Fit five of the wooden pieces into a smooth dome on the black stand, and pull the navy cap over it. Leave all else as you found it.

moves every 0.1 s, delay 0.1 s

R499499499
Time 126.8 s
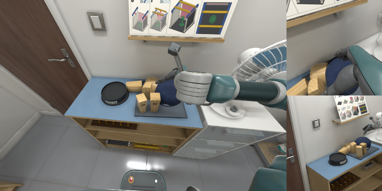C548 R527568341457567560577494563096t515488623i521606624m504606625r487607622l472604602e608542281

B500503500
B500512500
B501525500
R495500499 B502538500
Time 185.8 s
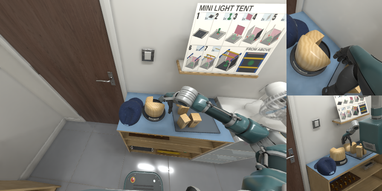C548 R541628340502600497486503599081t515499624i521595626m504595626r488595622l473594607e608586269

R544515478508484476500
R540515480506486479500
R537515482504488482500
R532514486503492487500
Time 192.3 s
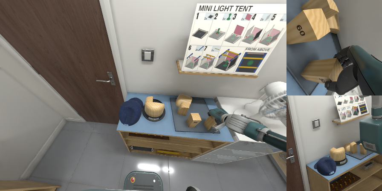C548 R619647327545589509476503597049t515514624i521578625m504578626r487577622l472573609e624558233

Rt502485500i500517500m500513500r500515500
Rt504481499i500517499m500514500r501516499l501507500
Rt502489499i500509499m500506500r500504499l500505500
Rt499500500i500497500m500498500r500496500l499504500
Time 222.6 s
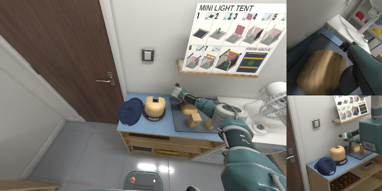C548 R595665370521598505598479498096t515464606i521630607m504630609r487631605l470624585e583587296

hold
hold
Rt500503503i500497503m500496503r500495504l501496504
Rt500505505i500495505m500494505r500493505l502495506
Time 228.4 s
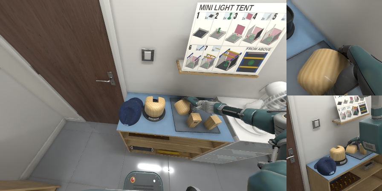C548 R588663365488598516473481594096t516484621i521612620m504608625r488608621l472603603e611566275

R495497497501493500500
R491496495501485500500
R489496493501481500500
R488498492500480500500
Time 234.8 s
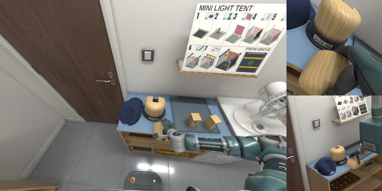C548 R534665315491599510508491599096t515485621i521608622m504606626r488606622l472603603e609587266

R499503498500500500500
hold
hold
R499500499500500500500
hold
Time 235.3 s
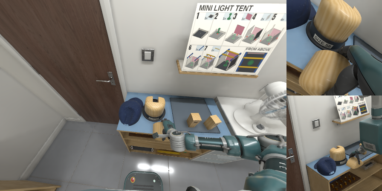C548 R533665316491599509508491599096t515485621i521608622m504605626r488606622l472603603e609586267

hold
hold
R499500499
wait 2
R499500499
hold
Rt500505502i500499501m500495501r500498500
Rt500499500i500501500m500501500r500501500
Rt500499499i500501499
Rt500499499i500502499m500502499r500502499l500502499
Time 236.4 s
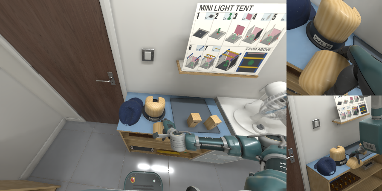C548 R534665315491599509508492599096t516483621i521609622m503606626r487606622l472603603e610586266

Rt500498498i500502498m500502498r500502498
Rt500497498i500504498m500503498r500504498l500504498
Rt500493496i500510493m500509493r500510494l500510493
Rt497494496i500510494m500512492r500510494
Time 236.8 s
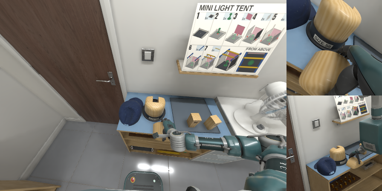C548 R534665315491599509508492599096t516480618i521614618m503611622r487612619l472607601e610586266

Ri500507496m501509494r500508494
Rt500498498i500501500m501504498r500504497l500505496
Ri500498502
Rt502499500
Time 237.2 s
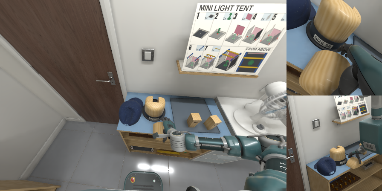C548 R534665315491599509508491599096t515475615i521620615m504620617r487620613l472615594e610586266

R499495499i500499501
R499489498
R500486493504500500500
R501489487511500500500
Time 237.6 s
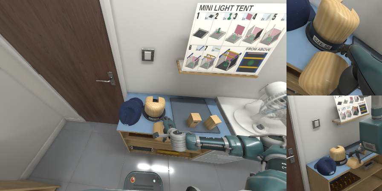C548 R534662315491599510508491599096t515475616i521619616m504620617r487620613l472616593e610585266

R501495482518499500500
R501502482525498499500
R500507483529497499500e497520482
R500508485531497499500
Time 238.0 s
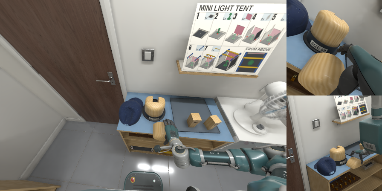C548 R535661310491593537506464593096t515475616i521619616m504620617r487620613l472616593e612589259

R499508486531497499500
R499509486530498499500
R499510486530498499500e481529495
R499510487530498498500e478530498
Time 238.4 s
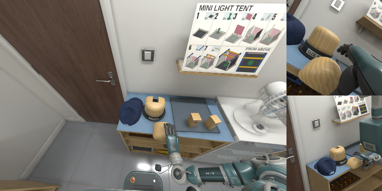C548 R535663306491569572502428569096t515475616i521619616m504620617r487620613l472616593e607600253

R499510488529498497500e476530498
R499510488528499497500e475530494
R500510487526500498500e474529487
R500511486524500498500e474528480
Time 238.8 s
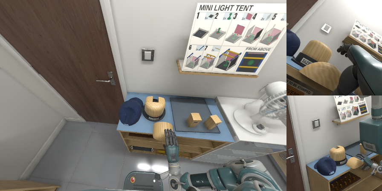C548 R535666301490534594498406534096t515475616i521619616m504620617r487620613l472616593e598612252

R500509488517500498500e480520483
R500505494508500499500e490510491
hold
R500500500
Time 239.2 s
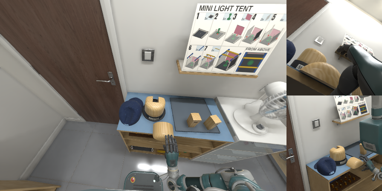C548 R536668298490514598496401514096t515475616i521619616m504620617r487620613l472616593e589621246

hold
hold
hold
R499500500
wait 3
R499500499i500499501
Rt500503502i500496503m500497502r500499501
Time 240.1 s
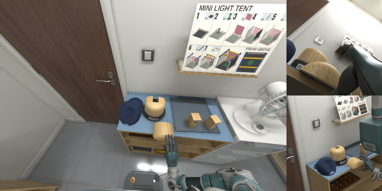C548 R536668298490515598496401515096t515475616i521619616m504620617r487620613l472616593e590621246

Rt500507505i500492506m500493505r500495503l500498502
Rt502510506i500489506m500489507r500492506l500494505
Rt501510505i500490505m500490506r500492505l499493506
Rt500507503m500493504r500491505l499493505
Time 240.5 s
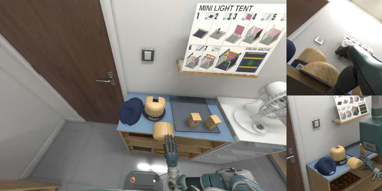C548 R536668298490515598496401515096t516482621i521609622m504611623r487614618l472612597e590621246

Rt499504502l500494504
hold
Rl501497502
R499500501t500504501i500492501m500496500r500495500l500496502
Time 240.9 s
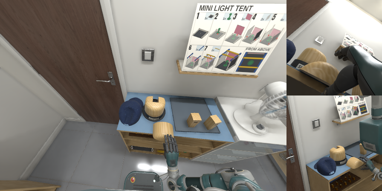C548 R536668298490515598496401515096t515488623i521606624m504606625r487607621l472605602e590621246

R498500507t499505501i500491501m500495500r500495500l500496502e500500497
R498499513500500499500t499507501i500492501r500495500e500501495
R498499515t500507500i500494500m500495500r500495500e501501494
R498499515t500506500i500495500m500495500r500494500l500496502e500501496
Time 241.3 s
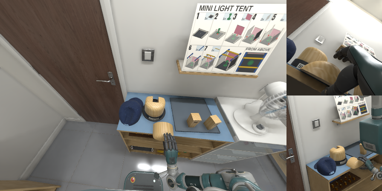C548 R535668302491515598495401515090t515494624i521596625m504602625r487601621l472601604e589621245

R498499515t500505500i500495500m500495500r500494500l501492504e499501500
R498499513500500499500t500506500i500495500m500495500r500494500l501487505
R498499508t500506500i500495500m500495500r500494500l501485504
Rt500506500i500495500m500495500r500494500l500490502
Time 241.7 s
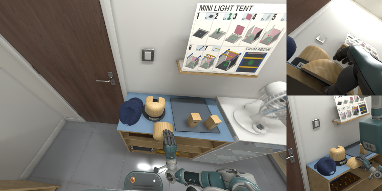C548 R535668308491515598495401515075t515502624i521589625m505595625r488593621l473590608e589621245

Rt500505500i500495500m499495500r500495500l500494500
Rt500505500i500495500m499495500r500495500l500496500
Rt500505500i500495500m500495500r500495500l500496500
Rt500500501i500495500m500495500r500495500l500495500
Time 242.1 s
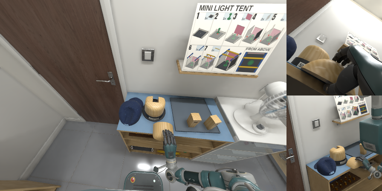C548 R535668308491515598495401515062t515508624i521582625m504588625r488586621l473580609e589621245

Rt500499500i500495500m500495500r500495500l500496500
Ri500495500m500495500r500495500l500496500
Rt500499500i501500500m500495500r500495500l500496500
Rm500495500r500495500l500496500
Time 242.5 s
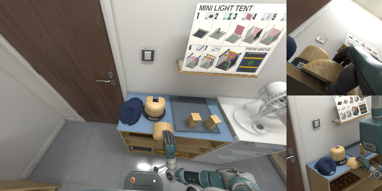C548 R535668308491515598495401515059t515507624i521579625m504583625r488580621l473576609e589621245

Ri500501500m500495500r500495500l500496500
Rm500495500r500495500l500495500
Rt500511500i500495500m500498500r500498500l500504500
Rt501528497i500486498m500494498r500497500
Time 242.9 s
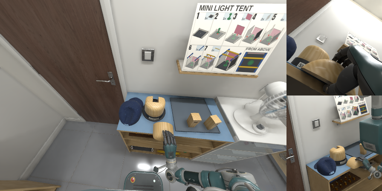C548 R535668308491515598495401515058t515507625i521580625m504579626r488575622l472571609e589621245

R500496500t503542491i499479496m500489497r500495499
R499491500t503540490i499477495m501487496r500493499
R499487499t503541488i499473493m501483495l500498500
R499486499t502542488m501484496r501493499l500496500
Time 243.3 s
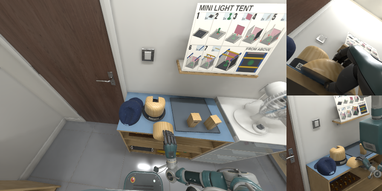C548 R535665308491516598495401515051t516512625i521578625m504577625r487573621l473576609e591620244

R499490499
Ri499475494r501494499
hold
hold
R498487500
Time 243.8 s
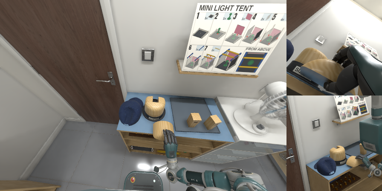C548 R535663308491516598494401515051t516511625i521577625m504576625r487572622l472572609e592619244

R496475500
R493463502499500500500
R490457505497500501500
R486448509492499501500t500544487r501494499
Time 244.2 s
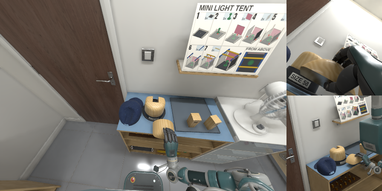C548 R533652309491517598495402517051t516511625i521577625m504576625r487572622l472572609e599613244

R483444514487499502500e523473505
R482442522482499502500e521472510
R483444529479499503500e516474514
R485450535478499503500e511479516
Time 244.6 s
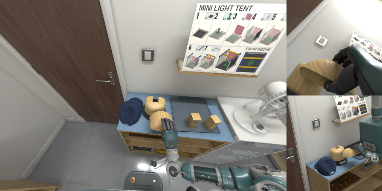C548 R527633315490534593497406534051t516511624i521577625m504576625r488572622l472572609e606605247

R488458539478499503500e505486516
R491465541478499503500
R494471543478499503500
R495476546478499503500
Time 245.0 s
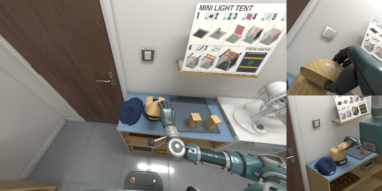C548 R523617331487562577500422563051t515511624i521576625m504576625r488572622l472572609e608598254

R498481550477500502500e494476542
R500484553475501502500e492472544
R502488557473501502500e487471545
R503493562472501502500e481473546
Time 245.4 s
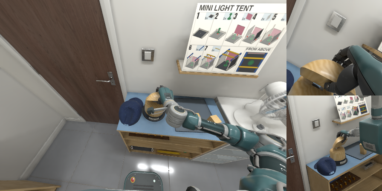C548 R522610350485584552502448585051t515511624i521577625m504576625r488572622l472572609e605589271

R502503562472501502500e474478545
R500515558472501502500
R499528544476501502500
R500537527482501502500
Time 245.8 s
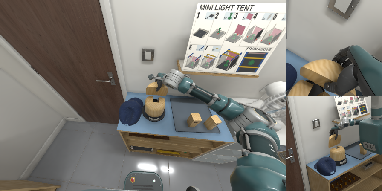C548 R523612374482597514504486599051t515511624i521577625m504576625r487572622l472572609e594580290

R501539511489501501500
R501536501495500500500
R500531497
R500527497m501486497r501492498e497509498
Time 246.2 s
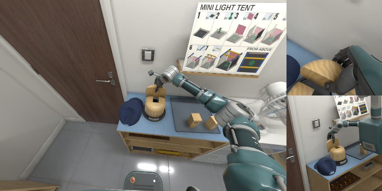C548 R523627381480598496504505600051t515511624i521577625m504577625r487573622l472572609e586583295

R499517498
R499507499
hold
hold
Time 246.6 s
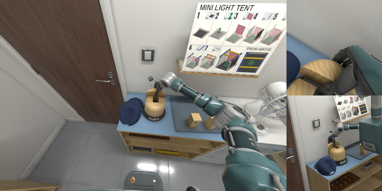C548 R523635381480598496504504600051t515511624i521577625m504577626r488572622l472572609e586586294

R499498498
hold
R499499498
R499502496499501499500
R498505493
R497507491
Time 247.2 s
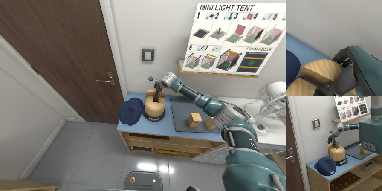C548 R523636380481598496505505600051t515511624i521577625m504577626r488573622l472572609e586586294

R498507491500500499500
R499505491
R499504492
R499503494
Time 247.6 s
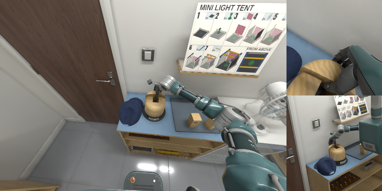C548 R523639377482598496505505600051t515511624i521577625m504577626r488572622l472572609e587588292

R499504496
R499505497
R499506498
R498505499
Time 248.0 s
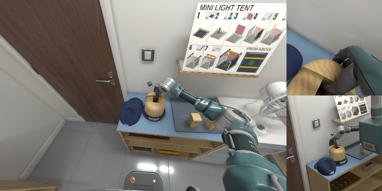C548 R523642376482598496505505600051t515511624i521577625m504577626r488573622l472572609e587589291

R498504499
R499503500
R499502501
hold
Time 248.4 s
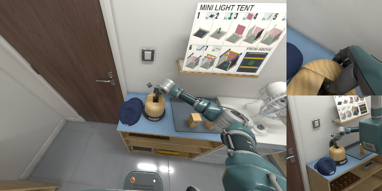C548 R523644376482598496505505600051t515511624i521577625m504577626r488573622l472572609e586590291

hold
R499499500500500499500
R499499500500501498500
R499500501
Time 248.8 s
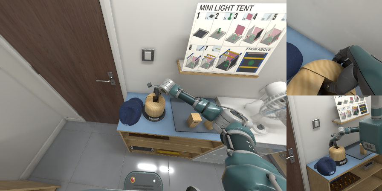C548 R523644376482598496505505600051t515511624i521577625m504577626r488572622l472572609e586590292

R499501501
hold
hold
R499501500t501492500i500512500m500512500r500511500l500510500
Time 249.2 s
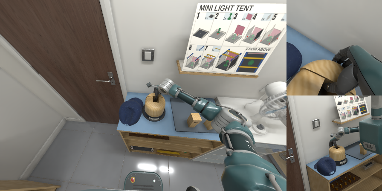C548 R523644377483598495505506600051t515510624i521576625m504576626r488572622l472572609e585590293

Rt502483499i500515500m500513500r501513500
Rt504483499i499516499m500513500r501513500l500509500
R499501499t504483498i500507499m500505500r500505500
Rt500498500i500497500m500498500r499498500l500501500
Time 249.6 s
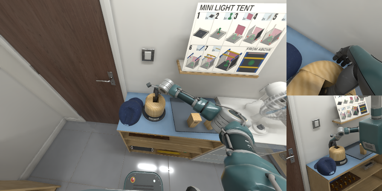C548 R523645377483598496506505600082t518493623i520591625m504589626r488585622l472583610e585590292

Rt497506501i501494501m500496500r499496500
Rt497510501i500494501m500496500
Rt498509500i500497500r500498500
R499500499t499506500
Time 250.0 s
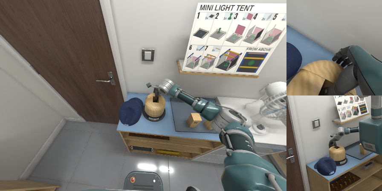C548 R523645377483599496506505600071t515499624i521585626m504585626r487582622l472583610e585590292

hold
hold
hold
R499489499i500506500m500505499r500510500l501507499
R499480498
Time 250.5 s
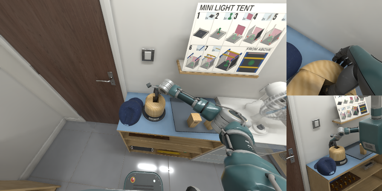C548 R523645377483599496506505600066t515503624i521585625m504585626r488581622l472583610e585590292

R499474498
R499476498i500501500
R502474497500499499500e506486503
R507473495
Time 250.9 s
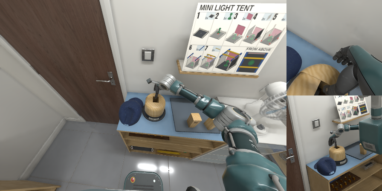C548 R523635377483598496506505600071t515504624i521590625m504590625r487591622l473590609e587587293

R518475488501499498500
R530480481501498497500
R544487475502497495500
R552495471502495494500
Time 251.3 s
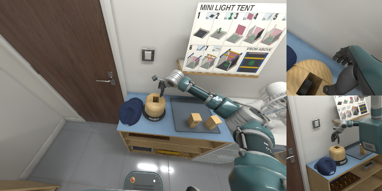C548 R533625371487599497503503600071t515504624i521590625m504590625r487591622l473590609e594581289

R556502468502494492500e539485458
R558505467502494491500
R558506467502493490500
R557507468502493489500
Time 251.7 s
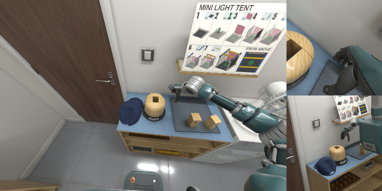C548 R557626359499600500495500600071t515504624i521590625m504590625r487591622l473590609e610575273

R557507468502493489500
R557508468502492489500
R558508467502492489500
R558508468501493489500
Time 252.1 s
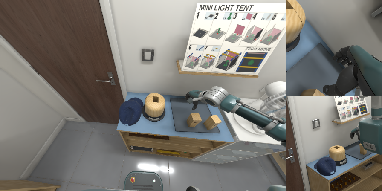C548 R582629346514599504484498599071t515504624i521590625m504590625r487591622l473590609e620568253

R556508469501495491500
R553509470500495492500
R547510473500496494500
R540510478500497495500
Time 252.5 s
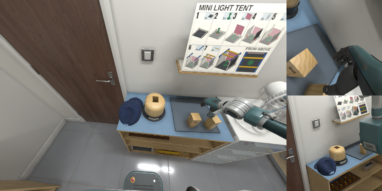C548 R606633334526596507475500597071t515504624i521590625m504590625r487591622l473590609e624558236

R532510481500498496500
R526509485
R515505491
hold
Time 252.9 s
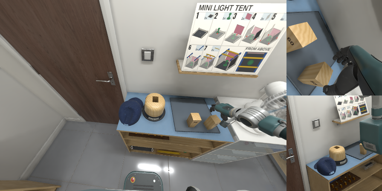C548 R620637327530595508473501596071t515504624i521590625m504590625r487591622l473590609e624552229

hold
hold
hold
hold
R497499498
